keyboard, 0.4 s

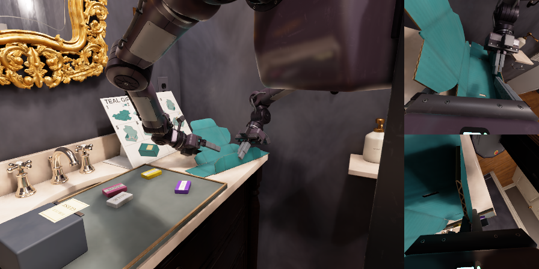R 138 309 880, -51 61 -60, 61 -23 -75, 3. L 16 297 913, 79 46 39, 58 -38 -72, 110. Base. Camera 344, -1 24 97, 100 3 0

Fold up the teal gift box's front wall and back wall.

R> a4 w8 k6 e1 l5 x3 L> d6 r7 s8 k2 l2
